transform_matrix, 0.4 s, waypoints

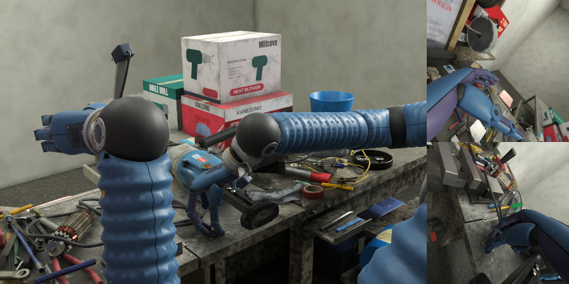R 591 180 20, -1 -1 -100, 83 55 -2, 15, tips 14 25 144, 23 54 142, 6 56 142, -9 33 62. L 597 399 313, 78 -61 -17, -59 -80 15, 116, tips 15 27 139, 23 -111 142, 6 -111 142, -11 -111 137. Camera -88 666 510, 76 -56 -33, -60 -80 -4
right matrix: -0.553 0.833 -0.011 0.591 0.833 0.553 -0.012 0.180 -0.003 -0.016 -1.000 0.020; gripper: 0.015; thumb: 0.014 0.025 0.144; index: 0.023 0.054 0.142; middle: 0.006 0.056 0.142; ring: -0.009 0.033 0.062
left matrix: 0.226 -0.588 0.777 0.597 0.015 -0.795 -0.606 0.399 0.974 0.148 -0.171 0.313; gripper: 0.116; thumb: 0.015 0.027 0.139; index: 0.023 -0.111 0.142; middle: 0.006 -0.111 0.142; ring: -0.011 -0.111 0.137

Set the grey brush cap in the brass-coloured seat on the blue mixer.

right matrix: -0.606 0.795 -0.018 0.597 0.795 0.606 -0.029 0.177 -0.012 -0.032 -0.999 0.076; gripper: 0.000; thumb: 0.015 0.034 0.144; index: 0.023 0.052 0.141; middle: 0.006 0.051 0.140; ring: -0.009 0.034 0.059
left matrix: 0.225 -0.588 0.777 0.597 0.014 -0.796 -0.606 0.399 0.974 0.147 -0.171 0.313
